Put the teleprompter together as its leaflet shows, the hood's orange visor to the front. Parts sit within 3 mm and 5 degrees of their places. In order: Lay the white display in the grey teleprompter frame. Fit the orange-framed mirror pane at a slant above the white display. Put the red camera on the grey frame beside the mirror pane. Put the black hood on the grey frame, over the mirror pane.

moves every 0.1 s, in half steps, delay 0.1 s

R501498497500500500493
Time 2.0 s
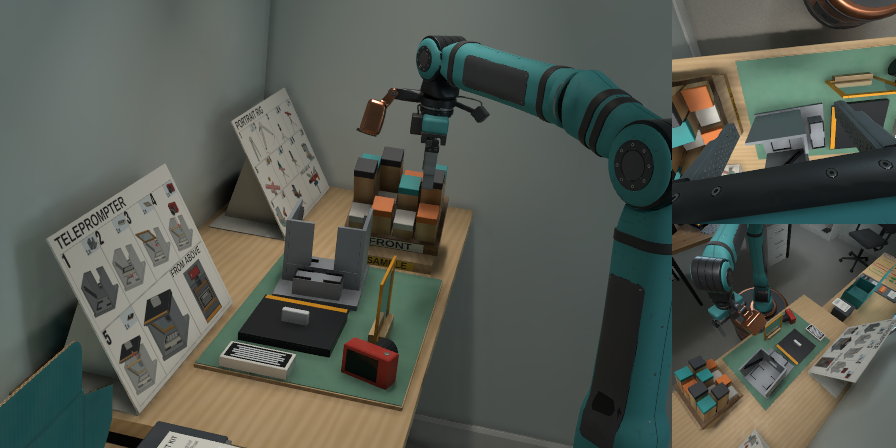C521 R557630663500600500490500401110

R491492486
R476486470500502500488
R452490447
R430502423500504500496
R415518407501504497500
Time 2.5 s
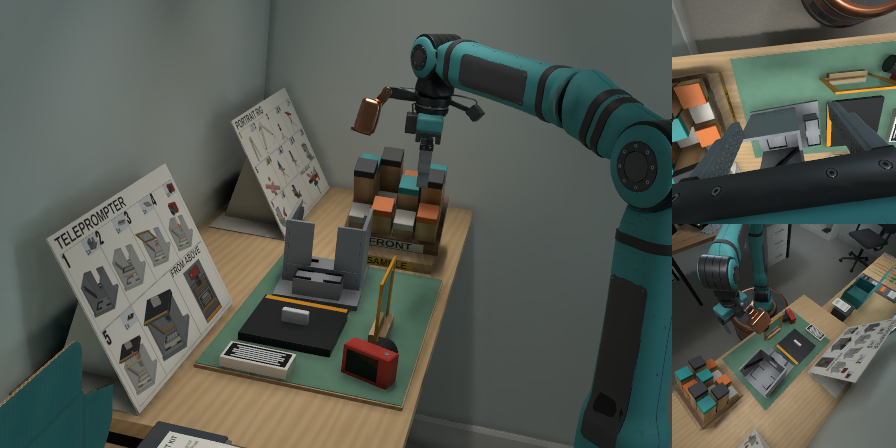C521 R552629659500600500489500401093

R407532398501504497496
R405542394499504498500
R405548394499504498497
R405550394499504498500
R406552396499506498497
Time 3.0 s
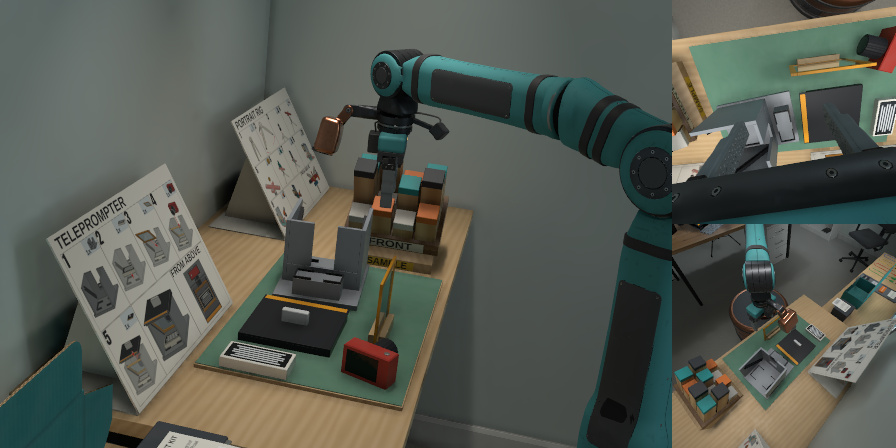C521 R535636640502600500486500401086

R406554396
R407558398500506500496
R407560398500506500500
R407562398499506498497
R407562398
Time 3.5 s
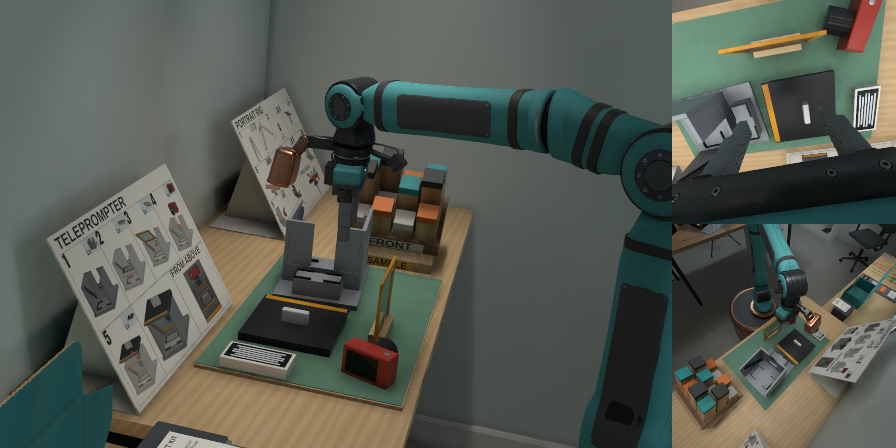C521 R517647621504600500482501402076

R408564400497504499500
R408568400499504498500
R409570401499506498500
R412572402499506498500
R413574404
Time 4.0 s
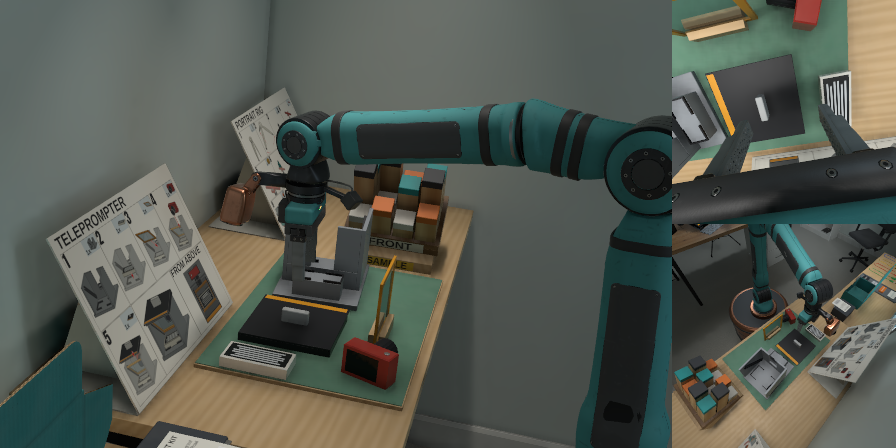C521 R499660603506600500480501402076

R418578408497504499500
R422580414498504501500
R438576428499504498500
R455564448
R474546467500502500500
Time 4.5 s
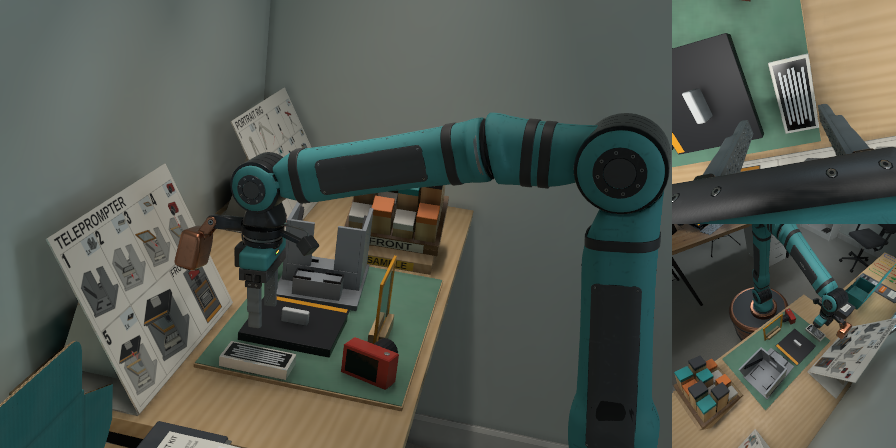C521 R484675587507600499477500403076

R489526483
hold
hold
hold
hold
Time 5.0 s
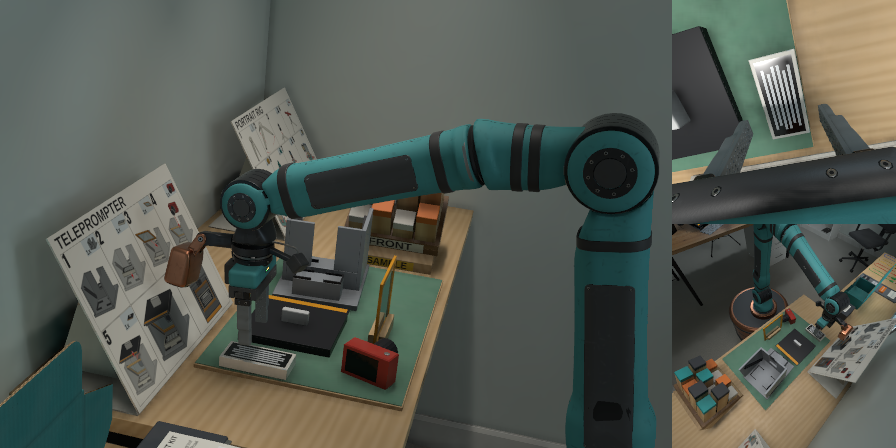C521 R482680584507600499476500403076

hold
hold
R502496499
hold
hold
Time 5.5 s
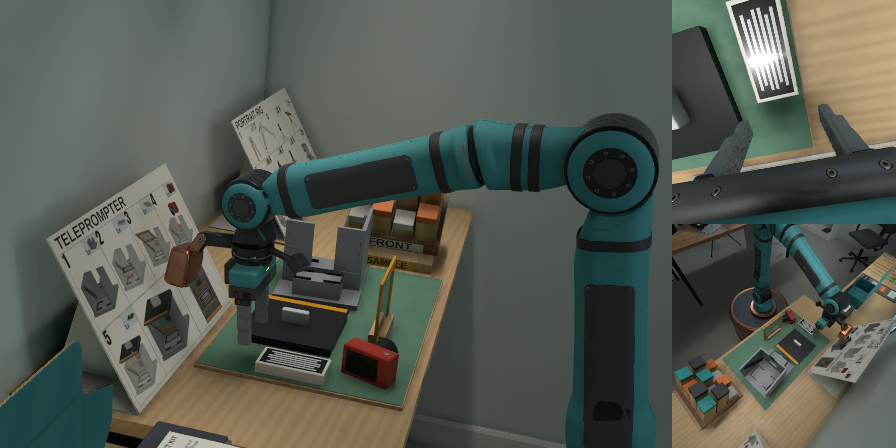C521 R482680584507600499476500403076

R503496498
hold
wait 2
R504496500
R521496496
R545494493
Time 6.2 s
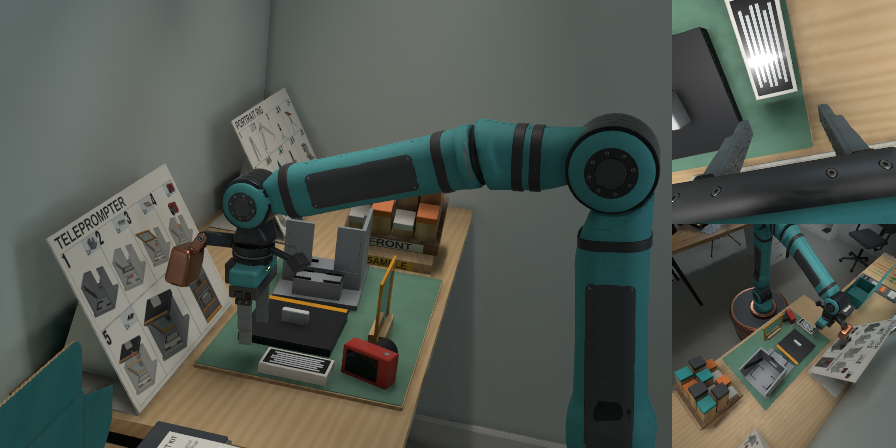C521 R482679584507600499476500403076

R569494489
R586494486
R581496486
R571498488
R547500492
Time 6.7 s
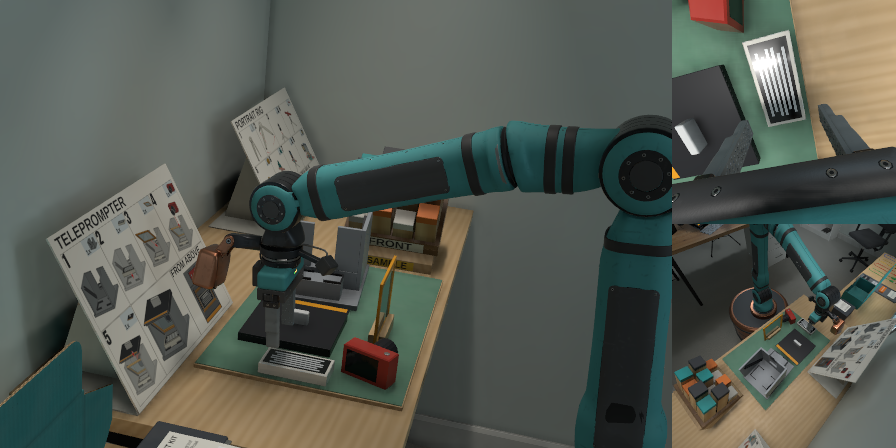C521 R495679582506600499476500403076

hold
hold
hold
hold
R504520500
R506542501
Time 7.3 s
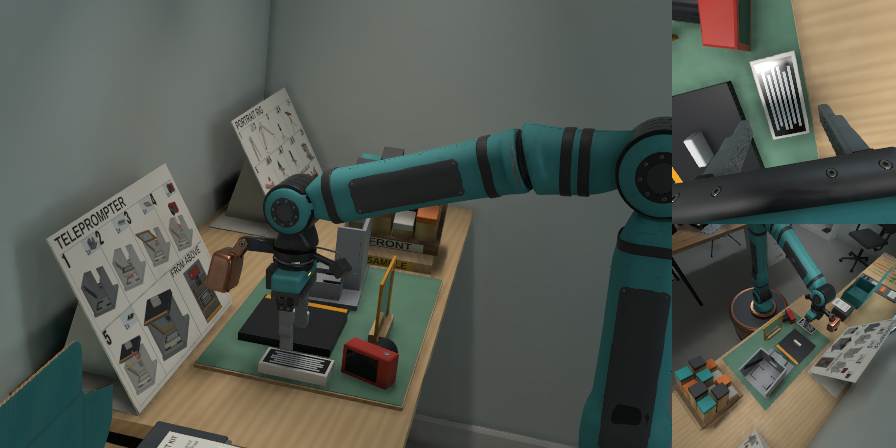C521 R499679581507600499476500403076

R506558501
R504558500
R506550498
R505538497
R503526498
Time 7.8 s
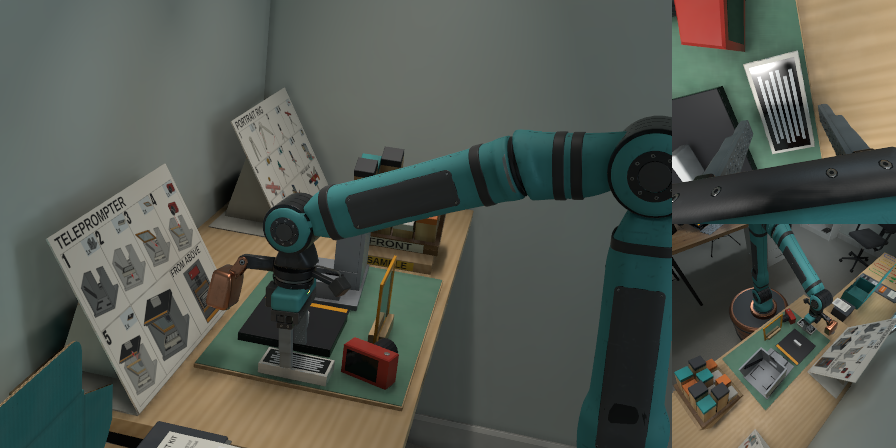C521 R499688581507600499476500403076

hold
hold
hold
R502498499500500500460
R502498499500500500460
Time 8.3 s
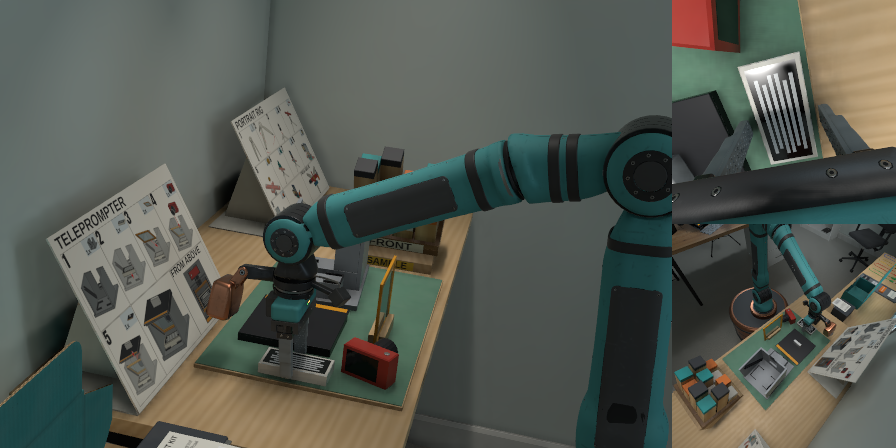C521 R500692581507600499476500403076

R502498499500500500460
R502498499500500500460
R502498499500500500490
R502498499500500500490
R502498499500500500490
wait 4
R502478499
R500456500
R495426503500502500500
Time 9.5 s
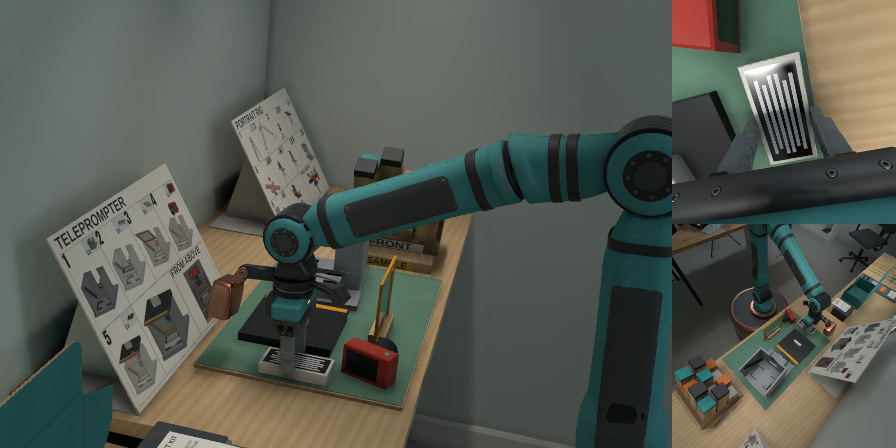C521 R500691581507600499476500403058

R489404505
R479386508500504500500
R470374509500506500500
R465366512500506500500
R464366514500506500500
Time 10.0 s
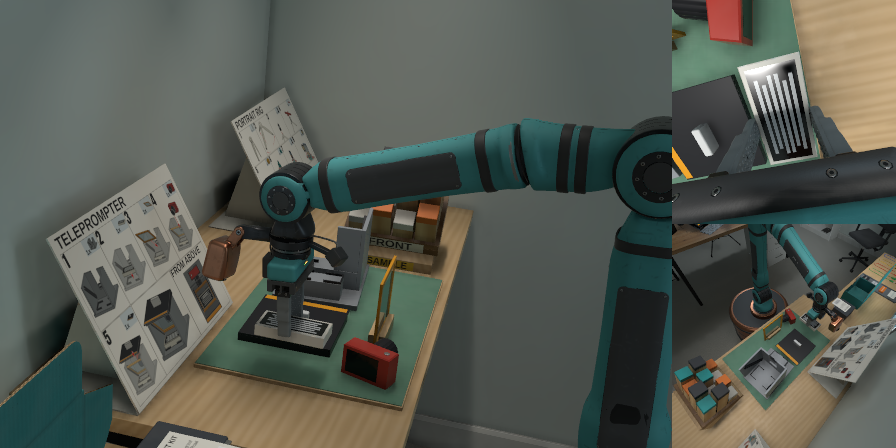C521 R496672583507600498474500403058

R465370512500506500500
R467380511500506500500
R473400510
R481426507500504500500
R489454505
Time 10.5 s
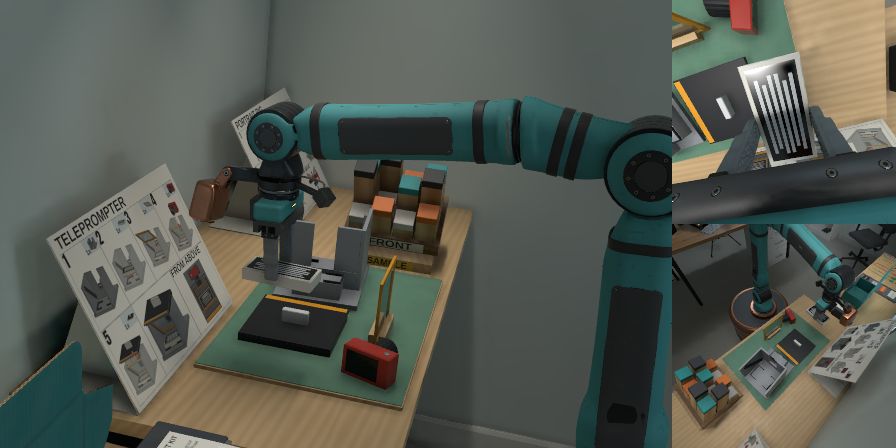C521 R490650585507600498471500404058

hold
hold
R502494499
hold
hold
B500498500
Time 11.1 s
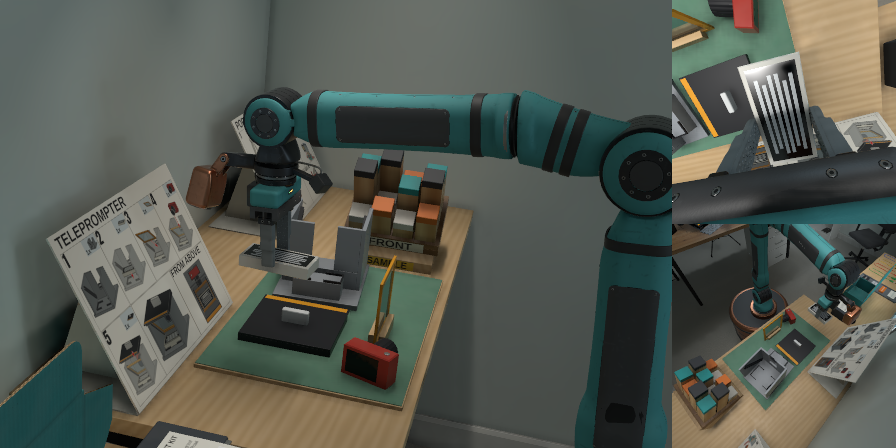C521 R489646586507600498470500405058

B498492501
B496484503
B494474505
B492465507
B491456509
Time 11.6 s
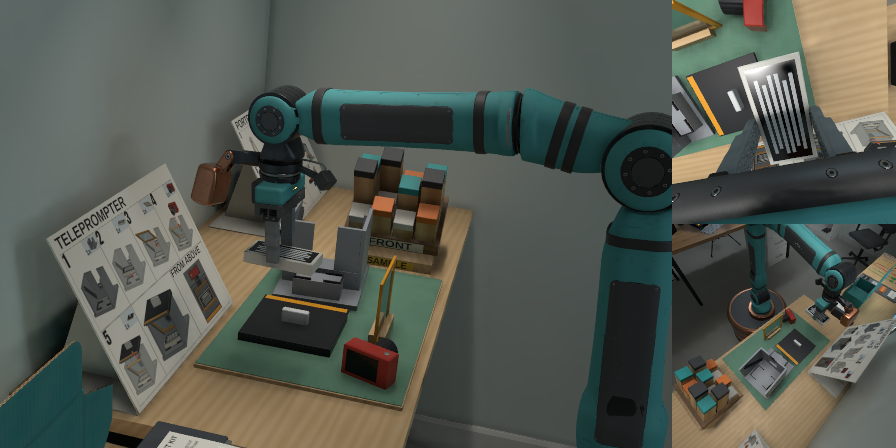C521 R491646591507600498471500404058

B489449510
B488442511
B486437512
B485432513
B485428514
